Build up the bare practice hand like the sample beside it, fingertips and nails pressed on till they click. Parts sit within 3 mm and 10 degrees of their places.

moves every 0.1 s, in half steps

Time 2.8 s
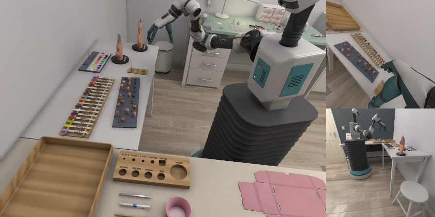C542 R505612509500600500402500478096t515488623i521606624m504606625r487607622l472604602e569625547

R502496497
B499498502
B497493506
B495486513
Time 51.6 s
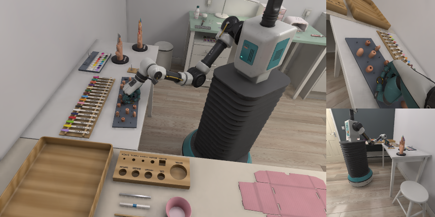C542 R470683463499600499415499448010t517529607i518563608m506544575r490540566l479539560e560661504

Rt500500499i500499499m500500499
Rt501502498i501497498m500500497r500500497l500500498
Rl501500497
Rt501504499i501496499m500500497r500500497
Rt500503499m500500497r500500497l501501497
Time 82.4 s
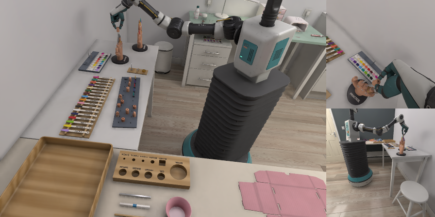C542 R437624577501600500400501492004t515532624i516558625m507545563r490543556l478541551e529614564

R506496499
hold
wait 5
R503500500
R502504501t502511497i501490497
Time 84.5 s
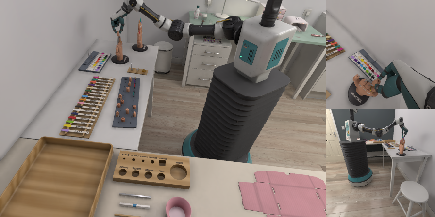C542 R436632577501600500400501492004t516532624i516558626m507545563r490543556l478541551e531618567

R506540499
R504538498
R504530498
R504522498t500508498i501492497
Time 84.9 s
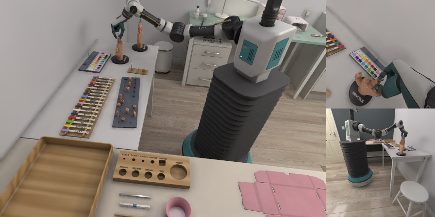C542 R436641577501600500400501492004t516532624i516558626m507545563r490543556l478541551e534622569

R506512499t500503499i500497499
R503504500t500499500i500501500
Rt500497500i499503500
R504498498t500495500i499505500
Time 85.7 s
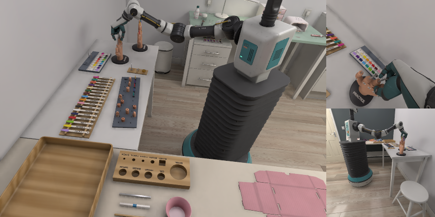C542 R436643577501600500400501492015t515526624i515568626m507543569r490541560l478540554e535623570

R506464499m500500502r500500504
R504442498r500500502l500500502
R504430498t500499500m500500502r500500502
R507434485m500500502
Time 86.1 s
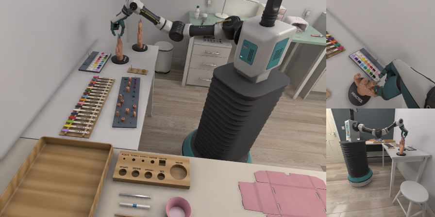C542 R437634577500600500400500492014t515526624i515568626m507543570r490541564l478540558e532619568

R510450467m500500502r500499501l501500501
R514468437m500500502r500499501
R518486412500498500500m500500502
R523500396m499500502
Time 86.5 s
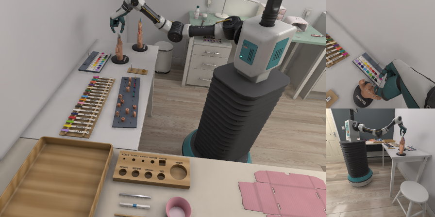C542 R438627566500600500400500491015t515525624i515568626m507543573r490540566l479539559e530621563

R524510392
R522516393
R522520393
R522524393
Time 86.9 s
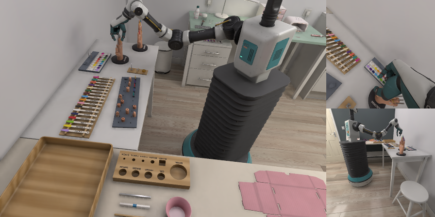C542 R442631544500600500400500491015t515525624i515568626m506543574r490540566l479539559e530630554

R523526396500498500500
R522528393
R523528396
R521530395
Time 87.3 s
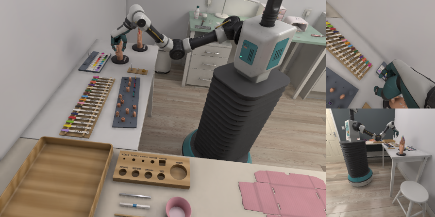C542 R446637523500600500400500490015t515525624i515568626m506543574r490540566l479539559e532638538

R521532398
R521534398
R521536398500498500500
R520538399
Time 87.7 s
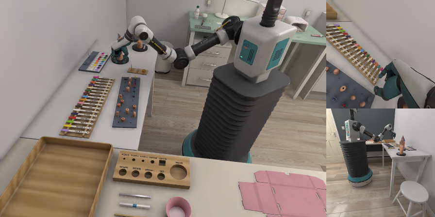C542 R450645501500600500401500490015t515525624i515568626m506543574r490540566l479539559e536644521

R520538399
R522540400
R521540402
R519544404
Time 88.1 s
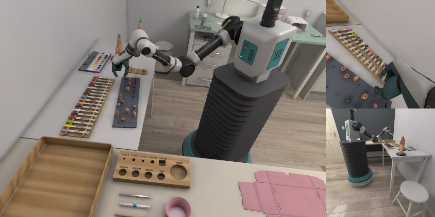C542 R454654481500600500401500489015t515525624i515568626m506543574r490540566l479539559e543646505

R518546408
R518544418
R514540433
R510536455
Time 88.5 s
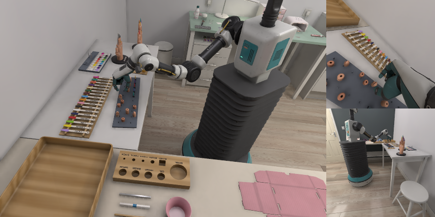C542 R457662466500600500401500489015t515525624i515568626m506543574r490540566l479539559e549647494

R507530475
R505520491
R504508495
hold
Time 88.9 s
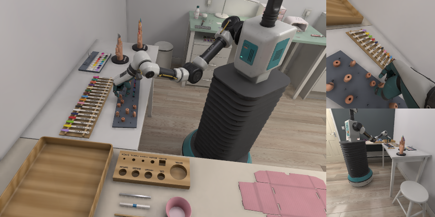C542 R457669461500600500401500489015t515525624i515568626m506543574r490540566l479539559e551648493

R503496500
hold
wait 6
R500496500
hold
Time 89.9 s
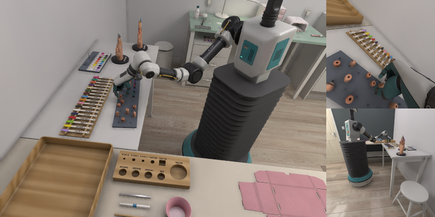C542 R457669461500600500401500489015t515525624i515568626m506543574r490540566l479539559e550648493

hold
hold
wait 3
R503506500
R506518499500498500500
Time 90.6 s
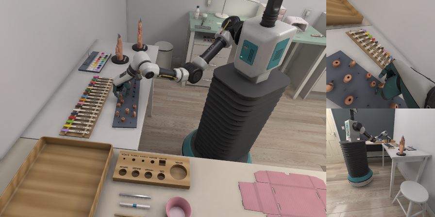C542 R457670461500600500401500489015t515525624i515568626m506543574r490540566l479539559e550648493

R506526499
R506526499
R504524501500500503500
R504520501t500505500i500494500
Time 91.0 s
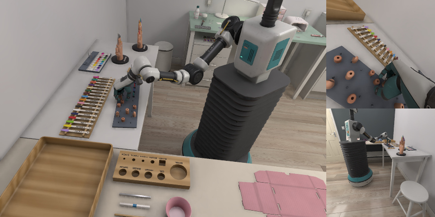C542 R458676461500600500401500488015t515526624i515567626m506543574r490540566l479539559e552650494

R503510500
R503504500i501493499
R501500498t500504500i501493499
hold
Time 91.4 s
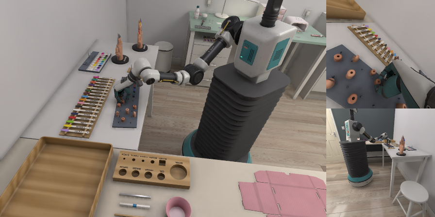C542 R458677461499600500401499488006t515530624i516560625m506543574r490540566l479539559e553651495

Rt499500500i499500500
Rt500504499i500497499
R503494500t501509497i501492497m501500497r500500497l500500498
R503478500t501511497i502490497
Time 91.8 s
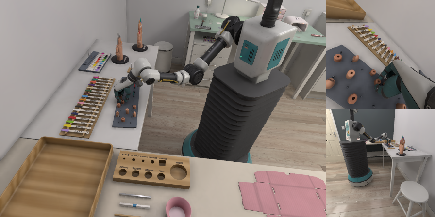C542 R458677461500600500401500488005t515532624i516559625m506543572r490540564l479540558e553651494

R503458502i502490497m500500497r500500497l501500497
R501434516500502500500t501511497i502489496m500500497r500500497
R498420532m500500497l501501498
R492412552500504500500m500500497r500500497l500500498
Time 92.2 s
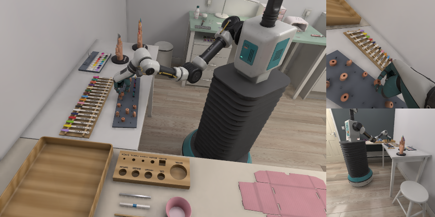C542 R457664465499600500401499489004t515532624i516558625m507543569r490540561l479540555e550648495

R492420569500504500500i501490497m500500497l500500498
R489426580500506500500m500500497r500501497l500500498
R489434585500506500500
R488438590500506500500m500500497r500501498l500501498
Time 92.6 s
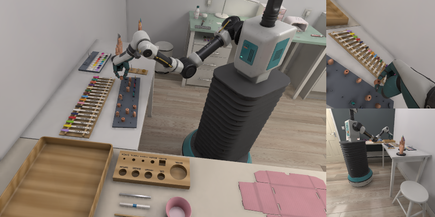C542 R454650482499600500400499494004t515532624i516558625m507544566r490541558l479540553e543646503

R490444591501506498500
R488446594501508498500m500501498r499501498
R488450594500508500500
R488452597500508500500
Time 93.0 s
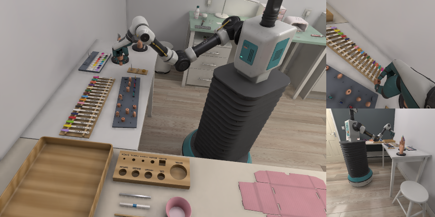C542 R451640501500600500400500499005t515532624i516558625m507544563r490542556l478541551e536643516

R488456597500506500500m500501499r500501499l500501499
R488458597500508500500
R488460600500508500500
R488462600502508501500
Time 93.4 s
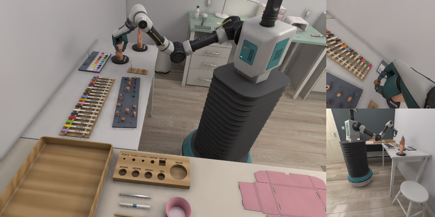C542 R449633519500600500400500503005t515532624i516558625m507545562r490543556l478542551e531638532

R488466600502508501500
R487468601500508500500
R486468603500506500500
R487472601500506500500
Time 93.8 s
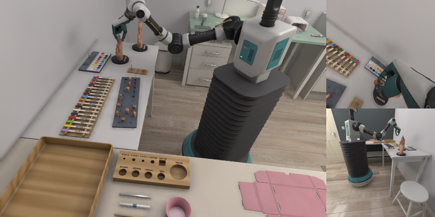C542 R445627543500600500400500509005t515532624i516558625m507545562r490543555l478542551e529631547

R487476601502508501500
R487480604500508503500
R487482604500506503500
R487488604500506500500
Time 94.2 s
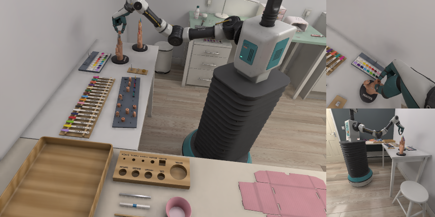C542 R442624564500600500401499514005t515532624i516558625m507545562r490543555l478542551e530624560

R487494604500506500500
R487506599
R490516591502504501500
R493530571
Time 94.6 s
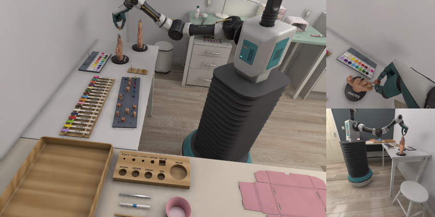C542 R439625582500600500401500516005t515532624i516558625m507545562r490543555l478542551e531618567

R496538548
R499538524
R503528510
R504516501
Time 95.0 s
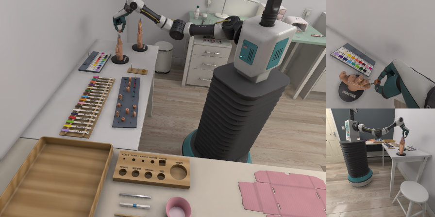C542 R438634589500600501401500517005t515532624i516558625m507545562r490543555l478542551e533619571

R504506498
hold
R504498498
hold
hold
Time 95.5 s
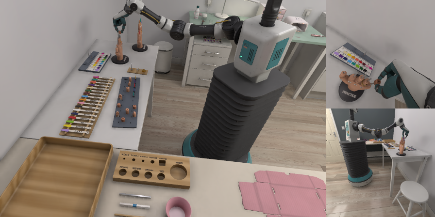C542 R438635589500600501401500517005t515532624i516558625m507545562r490543555l478542551e534620572

hold
hold
hold
hold
hold
R507496498
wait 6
R504496498499500502500
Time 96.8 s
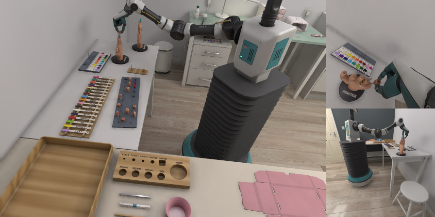C542 R438635589500600501401500517005t515532624i516558625m507545562r490543555l478542551e534620572

R503500500498500506500
R503504500498500506500
R504506501
R504508498
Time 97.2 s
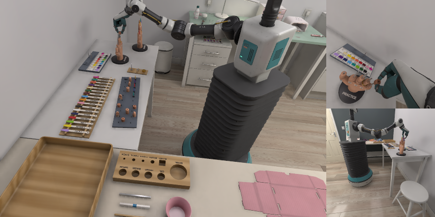C542 R438636589497600499402497517005t515532624i516558625m507545562r490543555l478542551e536621575

R504508498
R504508498
R506506499
hold
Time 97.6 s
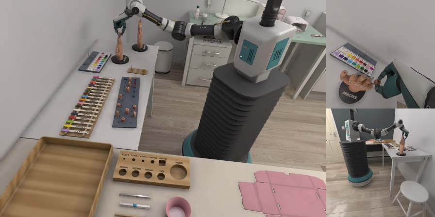C542 R438638589497600499402497517005t515532624i516558625m507545562r490543555l478542551e537622575

hold
hold
R503508500
R503520500
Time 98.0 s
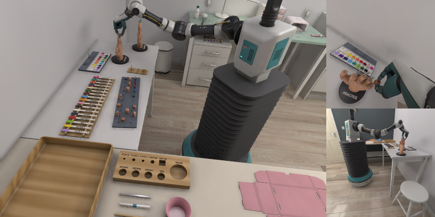C542 R438639589497600499402497517005t515532624i516558625m507545562r490543555l478542551e538622576

R504530498
R504528498
R506526499
R506520499t500508498i501492497
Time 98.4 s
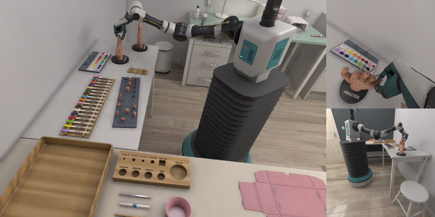C542 R438647589497600499402497517005t515532624i516558625m507545562r490543555l478542551e539624577

R504510501t500503499i500497499
R503504500t500499500i500501500
R504500498t500497500i499503500
Rt500495500i499505500
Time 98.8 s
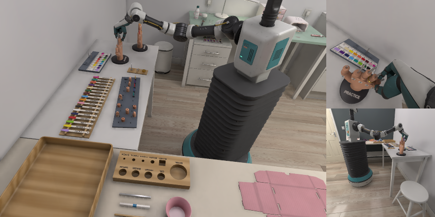C542 R438648589497600499402497517009t515529624i515561625m507545562r490543555l478542551e540625577

Rt500495500i499507500m500499505r500500503l500498504
Rt500498500m500499504r500499504l500499503
R503492500i500503500m500499507r500498507l501498506
R503476500m500500504r500499503l501499503
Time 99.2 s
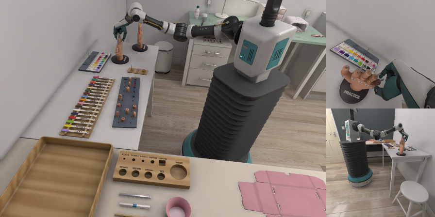C542 R438648589497600499402497517014t515526624i515567625m507544568r490541561l478540556e540625577

R504458498m499501504r500500502l500500503
R506434499m499500502r500500502l500500502
R506420499m500500502
R505422494m500500502r500500502
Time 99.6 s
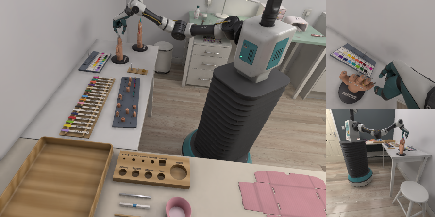C542 R438635589497600499402497517014t515526624i515567625m506544571r490541563l478539558e537621575

R506434482m500500502r500500502l501500501
R510450455500498500500m500500502
R514462427
R517478404500496500500m500500501r500499501l500500501
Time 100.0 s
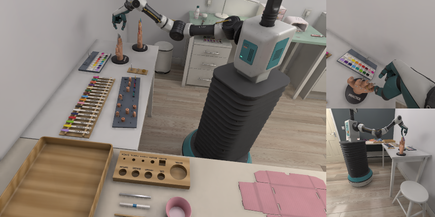C542 R439626578497600499401497516014t515526624i515567625m506544573r490541565l479539559e533620570

R517490394
R519500391501496498500m500500501
R519506391500494497500
R518510389498494499500
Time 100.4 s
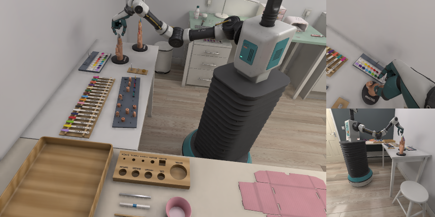C542 R442627556498600499401498513014t515526624i515567625m506544574r490540566l479539560e531627561

R517512394500494500500
R518516392501494498500
R518520392500494497500
R515522393498494499500
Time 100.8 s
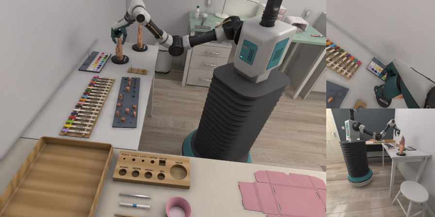C542 R445631534498600499400498509014t515526624i515567625m506544574r490540566l479539560e530634545

R515524395500494500500
R515524395500494500500
R518528395501494498500
R517530397501494498500
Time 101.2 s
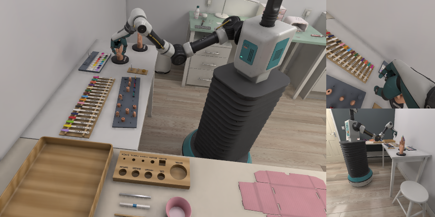C542 R448637512499600500400499505014t515526624i515567625m506544574r490540566l479539560e532639528

R517534397500494500500
R515536400500496500500
R516542398500496500500
R515544403500494500500
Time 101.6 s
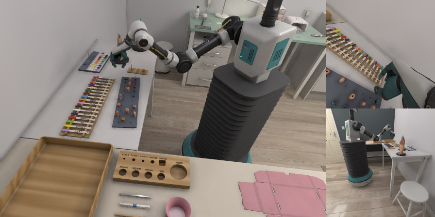C542 R451646491499600500400499501014t515526624i515567625m506544574r490540566l479539560e537643512

R515548405
R516554411501496498500
R514560417
R512562436500498500500
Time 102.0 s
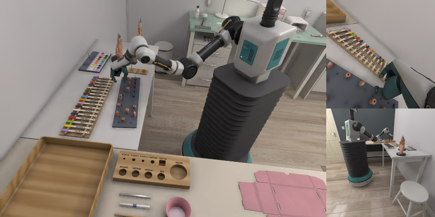C542 R453658474500600501400500499014t515526624i515567625m506544574r490540566l479539560e544645500

R510558455
R507548475499498502500
R504534488
R502522497
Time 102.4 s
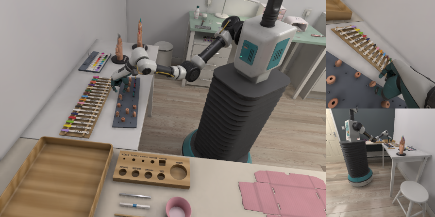C542 R454668469500600500400500498014t515526624i515567625m506544574r490540566l479539560e548648497

R501506498500500500500
hold
R503496500
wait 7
R502496501
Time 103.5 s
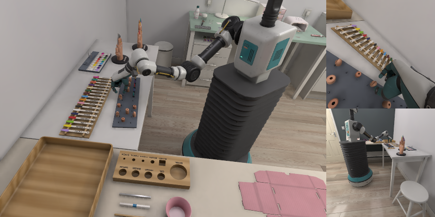C542 R454669469500600500400500498014t515526624i515567625m506544574r490540566l479539560e548648497

hold
hold
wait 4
R503506500
R504516498
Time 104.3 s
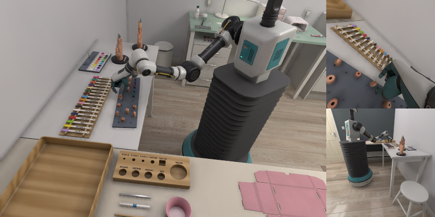C542 R454670469500600500400500498014t515526624i515567625m506544574r490540566l479539560e548648497

R506528499
R506530499
R504526501
R503516500t500504500i500495500
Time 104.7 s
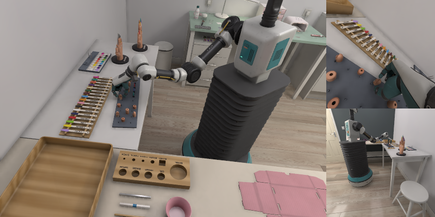C542 R454676469500600500400500498014t515527624i515567625m506544574r490540566l479539560e550650498

R503510500
R503506500t500504500i500495500
Rt500504500i501495500
Ri501495500
